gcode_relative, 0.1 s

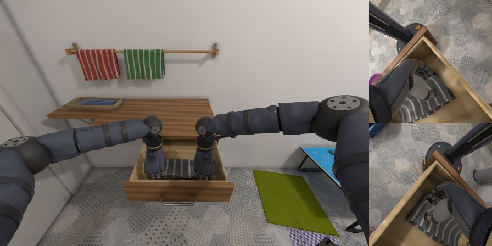R 530 -88 728, 47 3 -88, -88 -6 -47, 41, tips 15 19 124, 21 75 125, 4 74 125, -12 75 122, -27 77 109. L 535 128 728, 47 -5 -88, 88 -9 47, 41, tips 15 -19 124, 21 -75 125, 4 -75 126, -12 -75 122, -27 -76 110. Base. Head 0 33. Camera 139 0 1217, 84 0 -54, 0 -100 0

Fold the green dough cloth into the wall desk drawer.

T1 G91 G1 X-0.4 Y0.1 Z9.6 A0.0 B0.0 C0.0 S40.9
T2 G91 G1 X-0.9 Y0.4 Z9.0 A0.0 B0.5 C0.3 S41.0
